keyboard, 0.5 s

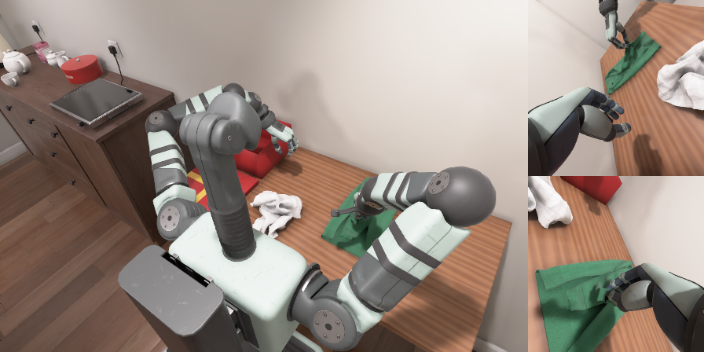R 188 787 647, 0 100 0, 15 0 99, 0, tips 14 40 101, 19 48 106, 4 46 105, -10 40 103. L -11 713 884, 4 100 9, -93 0 36, 18, tips 13 -24 105, 18 -54 106, 3 -55 106, -11 -54 102. Base. Camera 863, -8 67 73, 99 11 0

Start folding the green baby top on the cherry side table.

R> a1 f31 s16 e4
